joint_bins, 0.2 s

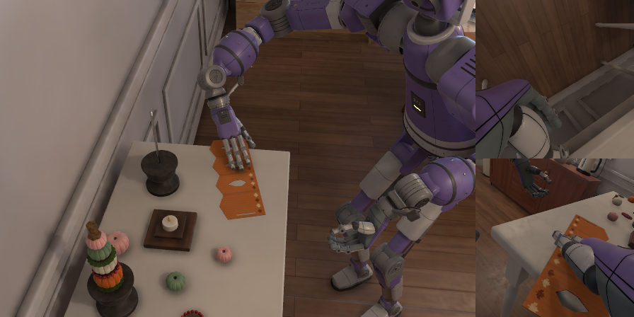R joints 78 61 -72 83 -66 64 114, 446 -263 -6, -18 4 -98, 23 97 0, 29, tips 55 104 74, 27 143 97, 4 153 102, -18 145 97. L joints -11 0 -2 132 8 -43 154, 385 155 2, 95 -31 -1, -5 -18 98, 26, tips 15 -26 125, 21 -67 125, 4 -68 126, -12 -68 122. Torso joints 432. Base. Camera 926 707 994, -32 -64 -69, -89 45 -1

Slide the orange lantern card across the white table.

127 127 128 127 128 128 127 77 128 128 128 128 128 128 128 128 128 128 128 128 128 128 128 128 128 128 128 70 128 128 128 128 128 128 128 128 128 128 128 128 128 128 128 128
